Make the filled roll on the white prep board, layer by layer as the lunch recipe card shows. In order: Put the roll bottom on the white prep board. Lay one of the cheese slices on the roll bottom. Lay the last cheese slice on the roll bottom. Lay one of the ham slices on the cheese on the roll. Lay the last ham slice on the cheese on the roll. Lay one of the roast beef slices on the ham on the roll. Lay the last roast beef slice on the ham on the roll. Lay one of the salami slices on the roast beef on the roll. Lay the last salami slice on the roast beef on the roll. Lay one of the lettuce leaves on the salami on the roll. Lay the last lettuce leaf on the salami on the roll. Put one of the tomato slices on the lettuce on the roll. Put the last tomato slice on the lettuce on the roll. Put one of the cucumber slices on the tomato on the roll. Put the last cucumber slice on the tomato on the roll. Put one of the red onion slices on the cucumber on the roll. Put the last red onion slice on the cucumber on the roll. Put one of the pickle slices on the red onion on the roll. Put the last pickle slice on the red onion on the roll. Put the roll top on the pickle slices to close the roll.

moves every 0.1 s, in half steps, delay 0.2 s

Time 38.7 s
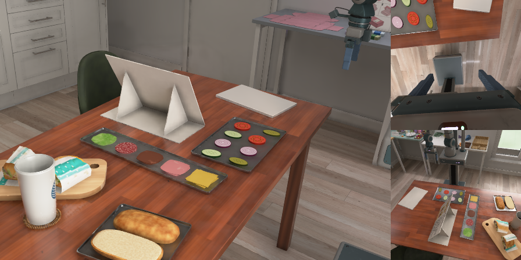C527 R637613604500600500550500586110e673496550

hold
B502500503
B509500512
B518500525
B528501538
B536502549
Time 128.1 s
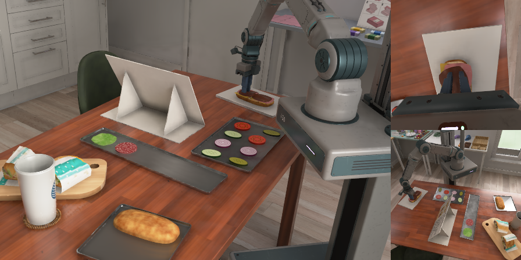C527 R563672682500600500567500574015e577550622

R500470500
R500478500
hold
hold
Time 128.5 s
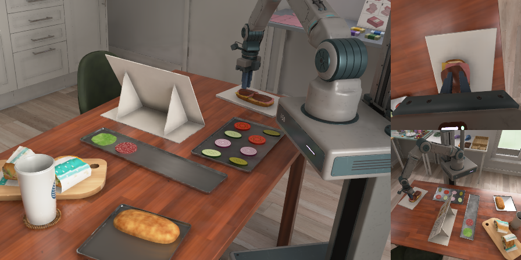C527 R562667682500600500567500574015e578548621

hold
R499480496
R497460487
R491452456
R485460424
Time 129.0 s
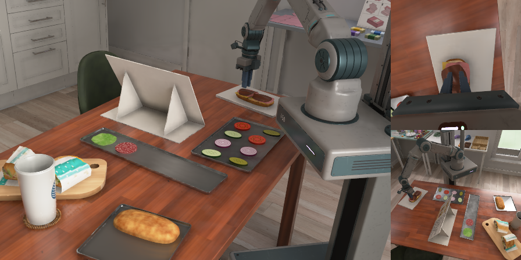C527 R562665681500600500567500574015e578546620

R479466401
R476468394500498500503
R475470392
R473472391498496499500
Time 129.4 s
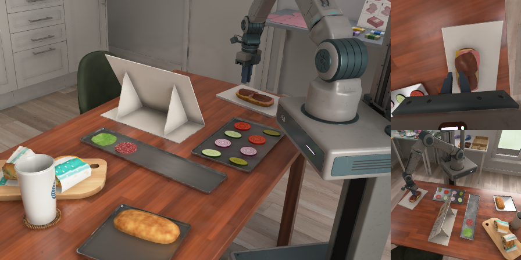C527 R559657668500600500567500574015e576533611

R471472393498496499500
R468472394498496499503
R466472394
R466472396500498500500
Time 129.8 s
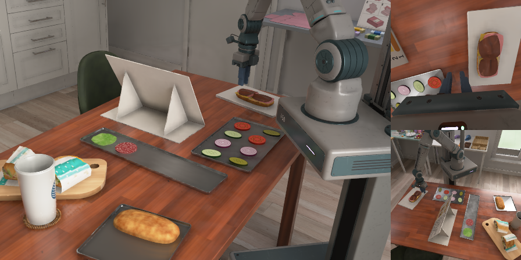C527 R554651647500600500566500576018e573521597

R463474397500496500500
R459474398498496499503
R454474399498496499500
R452476400
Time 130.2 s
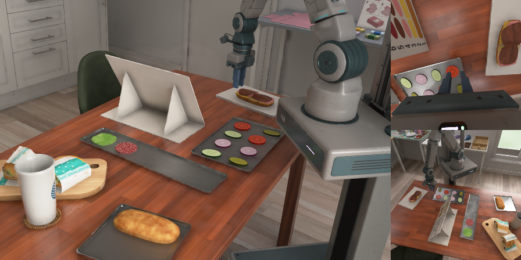C527 R546645622500600501564500577021e570512583

R450476402500498500500
R445476405498496499504
R438478407498496499500
R433482408
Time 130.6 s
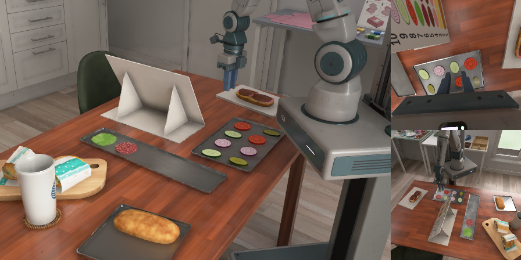C527 R535639601500600501562500578024e568506568

R428484413500496500500
R423488417
R416494426498496499500
R410498433498496499503
